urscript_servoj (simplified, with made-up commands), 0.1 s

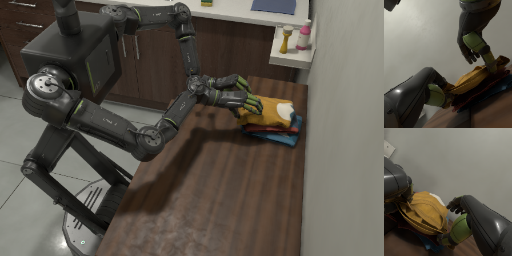R joints 59 -4 -83 77 -16 -70 83, 584 160 84, 61 10 -79, 78 13 62, 70, tips 15 4 124, 21 89 125, 4 89 126, -13 90 121, -27 89 109. L joints 70 57 -119 103 -57 -71 138, 561 275 66, 88 -4 -47, -47 3 -88, 2, tips 15 -36 125, 20 -54 126, 4 -51 127, -12 -47 122, -28 -49 110. Torso joints 438. Base. Camera 627 -826 933, -19 69 -70, 96 26 1
right: servoj([1.0325, -0.0778, -1.4429, 1.3408, -0.2763, -1.2255, 1.4452])
right: rq_move(69)
right: set_thumb([0.015, 0.004, 0.124])
right: set_index([0.021, 0.089, 0.125])
right: set_middle([0.004, 0.089, 0.126])
right: set_ring([-0.013, 0.090, 0.121])
right: set_little([-0.027, 0.089, 0.109])
left: servoj([1.2257, 1.0014, -2.0822, 1.8054, -0.9926, -1.2437, 2.4028])
left: rq_move(251)
left: set_thumb([0.015, -0.036, 0.125])
left: set_index([0.020, -0.054, 0.126])
left: set_middle([0.004, -0.051, 0.127])
left: set_ring([-0.012, -0.047, 0.122])
left: set_little([-0.028, -0.049, 0.110])
set_torso([0.438])
set_base([0.000, 0.000, 0.0000])

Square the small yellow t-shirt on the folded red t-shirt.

right: servoj([1.0314, -0.0777, -1.4421, 1.3412, -0.2766, -1.2252, 1.4439])
right: rq_move(70)
right: set_little([-0.028, 0.092, 0.108])
left: servoj([1.2257, 1.0013, -2.0826, 1.8046, -0.9922, -1.2428, 2.4034])
left: rq_move(255)
left: set_thumb([0.017, -0.056, 0.119])
left: set_index([0.020, -0.039, 0.121])
left: set_middle([0.005, -0.045, 0.124])
